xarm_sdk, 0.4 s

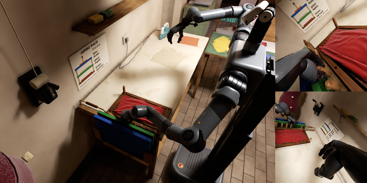R 500 -258 1261, 0 0 -100, 81 58 0, 40, tips 17 19 124, 26 75 125, 6 75 125, -15 75 121. L 569 330 918, -1 0 -100, -98 17 1, 10, tips 17 -34 123, 25 -61 124, 6 -60 124, -13 -41 58. Base. Camera 169 935 1885, 35 -64 -69, -88 -48 0
right.set_servo_cartesian([500.3, -257.5, 1260.6, 179.9, 0.0, 125.4])
right.set_gripper_position(353)
right.move_thumb(16.8, 18.7, 123.7)
right.move_index(26.1, 75.4, 124.6)
right.move_middle(5.6, 74.9, 125.0)
right.move_ring(-15.1, 75.5, 121.1)
left.set_servo_cartesian([569.3, 329.6, 917.5, 179.7, 0.0, -99.9])
left.set_gripper_position(89)
left.move_thumb(17.0, -33.8, 122.7)
left.move_index(24.8, -60.8, 124.4)
left.move_middle(5.6, -60.1, 124.3)
left.move_ring(-13.4, -41.2, 58.1)
base.move(0.0, 0.0, 0.0)

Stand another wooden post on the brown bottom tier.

right.set_servo_cartesian([500.2, -257.7, 1260.6, 179.9, 0.0, 125.4])
right.set_gripper_position(354)
right.move_thumb(16.9, 18.6, 123.7)
right.move_index(26.1, 75.4, 125.0)
right.move_ring(-15.2, 75.0, 121.1)
left.set_servo_cartesian([569.1, 329.2, 927.7, 179.7, 0.1, -99.9])
left.set_gripper_position(0)
left.move_thumb(19.9, -58.8, 112.3)
left.move_index(23.7, -46.7, 119.3)
left.move_middle(5.6, -47.2, 118.5)
left.move_ring(-13.4, -42.2, 56.1)
